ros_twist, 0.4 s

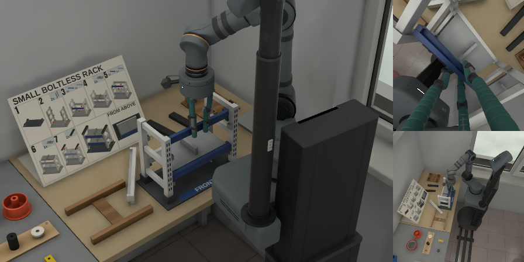R 334 110 211, 0 0 -100, 99 12 0, 33. Base. Camera -937 861 1311, 69 -40 -60, -51 -86 -1

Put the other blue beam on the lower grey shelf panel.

twist: {linear: {x: -0.028, y: -0.006, z: 0.000}, angular: {x: 0.00, y: 0.00, z: 0.02}}
gripper: {position: 0.000}
cmd_vel: {linear: {x: 0.000, y: 0.000}, angular: {z: 0.000}}
